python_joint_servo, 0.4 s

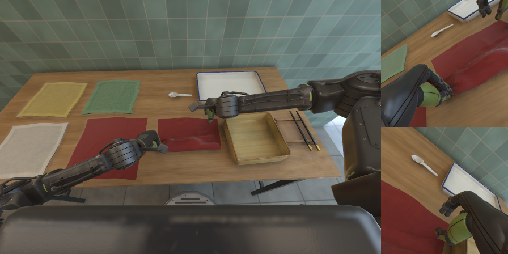R joints 87 34 -111 114 37 -66 97, 478 -83 62, 1 6 -100, 100 3 2, 32, tips 15 24 124, 24 70 125, 6 70 125, -10 40 66, -21 39 59. L joints 19 49 -55 139 11 -82 74, 338 137 30, 0 -16 -99, -100 -2 0, 0, tips 15 -45 124, 24 -46 124, 7 -51 125, -10 -43 56, -22 -42 51. Torso joints 440. Base. Head 0 57. Camera 92 0 576, 54 0 -84, 0 -100 0
right.servo_j([1.518, 0.597, -1.936, 1.986, 0.648, -1.158, 1.695])
right.gripper.move(0.032)
right.move_thumb(0.015, 0.024, 0.124)
right.move_index(0.024, 0.070, 0.125)
right.move_middle(0.006, 0.070, 0.125)
right.move_ring(-0.010, 0.040, 0.066)
right.move_little(-0.021, 0.039, 0.059)
left.servo_j([0.324, 0.859, -0.956, 2.431, 0.195, -1.428, 1.288])
left.gripper.move(0.000)
left.move_thumb(0.015, -0.045, 0.124)
left.move_index(0.024, -0.046, 0.124)
left.move_middle(0.007, -0.051, 0.125)
left.move_ring(-0.010, -0.043, 0.056)
left.move_little(-0.022, -0.042, 0.051)
torso.move(0.440)
base.move(0.000, 0.000, 0.000)
head.move(-0.002, 0.999)

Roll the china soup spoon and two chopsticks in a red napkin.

right.servo_j([1.518, 0.596, -1.936, 1.987, 0.649, -1.159, 1.696])
left.servo_j([0.306, 0.862, -0.964, 2.439, 0.165, -1.422, 1.297])
left.gripper.move(0.026)
left.move_thumb(0.015, -0.024, 0.124)
left.move_index(0.024, -0.068, 0.126)
left.move_middle(0.007, -0.069, 0.125)
left.move_ring(-0.010, -0.040, 0.064)
left.move_little(-0.021, -0.039, 0.057)
